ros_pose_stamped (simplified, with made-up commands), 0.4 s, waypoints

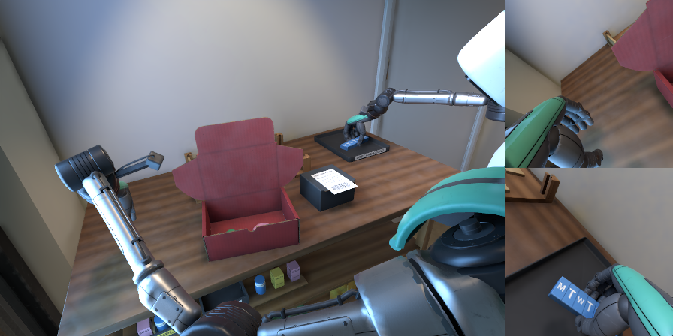R 640 -462 20, 1 0 -100, 100 -6 1, 31, tips 15 23 124, 21 68 126, 4 69 125, -13 68 122, -28 66 110. L 635 423 133, 1 0 -100, -97 25 -1, 40, tips 15 -20 124, 21 -74 125, 4 -74 125, -12 -75 122, -27 -77 109. Base. Camera 69 494 507, 70 -53 -48, -64 -77 -10
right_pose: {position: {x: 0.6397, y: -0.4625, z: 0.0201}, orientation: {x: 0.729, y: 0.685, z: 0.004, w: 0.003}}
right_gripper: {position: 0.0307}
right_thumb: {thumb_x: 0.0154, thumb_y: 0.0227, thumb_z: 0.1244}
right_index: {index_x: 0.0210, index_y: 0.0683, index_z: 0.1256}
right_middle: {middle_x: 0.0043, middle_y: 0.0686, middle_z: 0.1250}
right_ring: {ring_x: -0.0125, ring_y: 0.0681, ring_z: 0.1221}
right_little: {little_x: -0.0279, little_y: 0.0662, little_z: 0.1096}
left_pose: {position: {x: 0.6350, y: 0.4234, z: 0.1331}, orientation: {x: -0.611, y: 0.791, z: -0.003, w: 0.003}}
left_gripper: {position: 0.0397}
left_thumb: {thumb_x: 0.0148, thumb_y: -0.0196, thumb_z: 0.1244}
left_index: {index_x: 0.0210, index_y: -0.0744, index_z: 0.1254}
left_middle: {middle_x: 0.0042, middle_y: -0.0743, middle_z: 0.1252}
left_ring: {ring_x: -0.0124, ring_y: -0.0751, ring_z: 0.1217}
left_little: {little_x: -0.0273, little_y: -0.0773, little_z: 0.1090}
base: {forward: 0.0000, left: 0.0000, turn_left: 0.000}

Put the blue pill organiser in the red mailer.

right_pose: {position: {x: 0.6389, y: -0.4623, z: 0.0603}, orientation: {x: 0.729, y: 0.685, z: 0.004, w: 0.003}}
right_gripper: {position: 0.0151}
right_thumb: {thumb_x: 0.0155, thumb_y: 0.0380, thumb_z: 0.1212}
right_index: {index_x: 0.0211, index_y: 0.0594, index_z: 0.1235}
right_middle: {middle_x: 0.0042, middle_y: 0.0637, middle_z: 0.1239}
right_ring: {ring_x: -0.0125, ring_y: 0.0655, ring_z: 0.1213}
right_little: {little_x: -0.0279, little_y: 0.0641, little_z: 0.1097}
left_pose: {position: {x: 0.6350, y: 0.4234, z: 0.1332}, orientation: {x: -0.611, y: 0.791, z: -0.003, w: 0.003}}
left_gripper: {position: 0.0396}
left_thumb: {thumb_x: 0.0155, thumb_y: -0.0192, thumb_z: 0.1241}
left_index: {index_x: 0.0209, index_y: -0.0739, index_z: 0.1259}
left_middle: {middle_x: 0.0041, middle_y: -0.0743, middle_z: 0.1252}
left_ring: {ring_x: -0.0125, ring_y: -0.0750, ring_z: 0.1217}
left_little: {little_x: -0.0270, little_y: -0.0780, little_z: 0.1094}
